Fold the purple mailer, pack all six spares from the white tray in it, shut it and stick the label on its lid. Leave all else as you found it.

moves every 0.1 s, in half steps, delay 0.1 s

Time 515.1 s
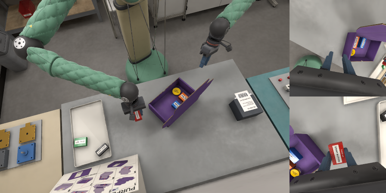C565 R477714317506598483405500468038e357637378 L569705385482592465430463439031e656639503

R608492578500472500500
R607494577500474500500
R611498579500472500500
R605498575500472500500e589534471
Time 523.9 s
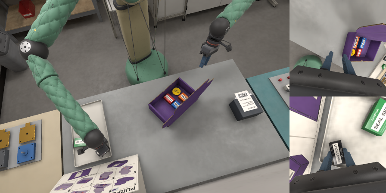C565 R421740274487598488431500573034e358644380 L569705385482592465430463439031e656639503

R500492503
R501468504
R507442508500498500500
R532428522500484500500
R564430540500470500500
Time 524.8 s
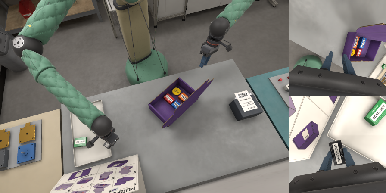C565 R439724284491598484413500550034e355638379 L569705385482592465430463439031e656639503

R617472568500446500500
R613472566500448500500e547516475
R612472567500448500500e550512472
R616472569500446500500e557518471
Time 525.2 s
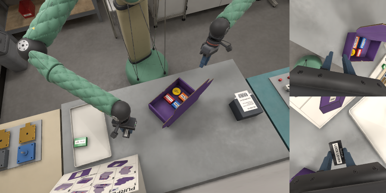C565 R463719297497598482401500515034e360640377 L569705385482592465430463439031e656639503

R613476569501446502500e560520472
R614478568503448500500e566522472
R613486566500448500500e571524472
R617492571500446500500e579528471
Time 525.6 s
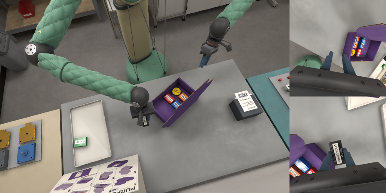C565 R487714311504598483403499476034e370642372 L569705385482592465430463439031e656639503

R610496566500450500500e576526474
R603496561502454499500e580526476
R578496547500464500500e564518482
R549496532500476500500
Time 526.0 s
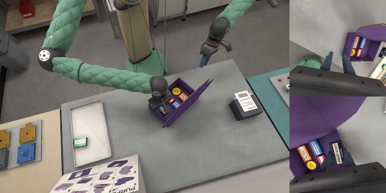C565 R510714324510598486418500442034e383647367 L569705385482592465430463439031e656639503

R523496517
R507496508
hold
hold
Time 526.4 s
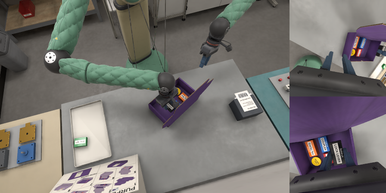C565 R517714328511598487425500434034e388648366 L569705385482592465430463439031e656639503

hold
hold
hold
hold
hold
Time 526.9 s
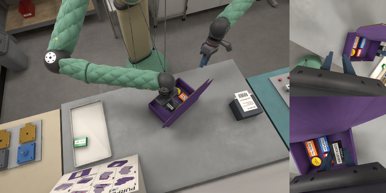C565 R517714328511598487425500434034e388648366 L569705385482592465430463439031e656639503

hold
hold
R500498503
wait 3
R506520495
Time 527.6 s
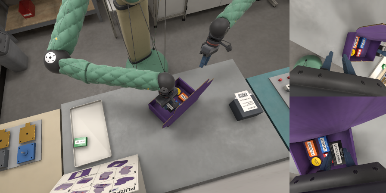C565 R517714328511598487425500434034e388648366 L569705385482592465430463439031e656639503

R515546487
R521574482
R521582479
R514574485
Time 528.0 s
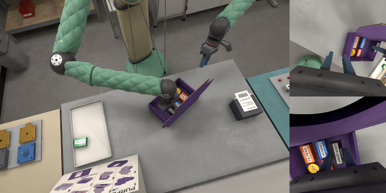C565 R520726324511599487425500434034e392652366 L569705385482592465430463439031e656639503

R506558495e530526503
R501546502e525520502
R500536503499500498514
R500520503499500498511
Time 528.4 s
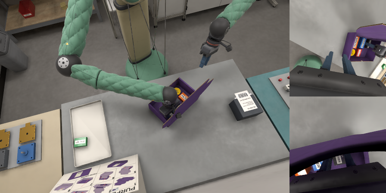C565 R521738322511599487425500434034e396657367 L569705385482592465430463439031e656639503

hold
hold
R500492503
R500470503
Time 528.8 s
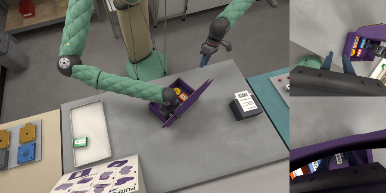C565 R521740323512598487425500434045e396659367 L569705385482592465430463439031e656639503

R498442504
R491412514
R476394521501498502523
R449400515501492502500e456452496
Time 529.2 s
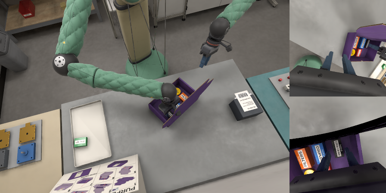C565 R520727324512598486425500434045e393655367 L569705385482592465430463439031e656639503

R420418503500486500500
R395456486500480500500
R380480469500476500500
R379498462501476502500
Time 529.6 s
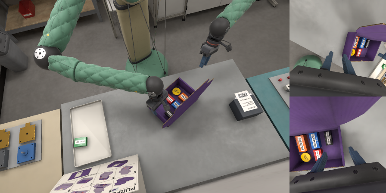C565 R502714323513598488433500426068e377644369 L569705385482592465430463439031e656639503

R378500460501474502500
R382502462500474500500e434466528
R379504462500474500500e438468530
R377506462498474501500e444470530
